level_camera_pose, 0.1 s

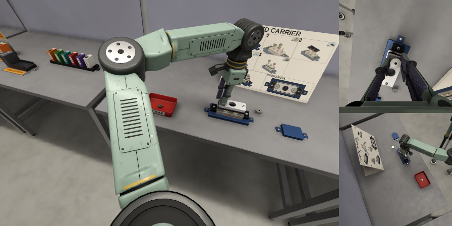R 223 406 463, 0 100 0, -1 0 100, 26. Camera 498, 0 73 68, 100 0 0
R556602366500600500499500600026

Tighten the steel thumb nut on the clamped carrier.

R556601366500600500506500600000
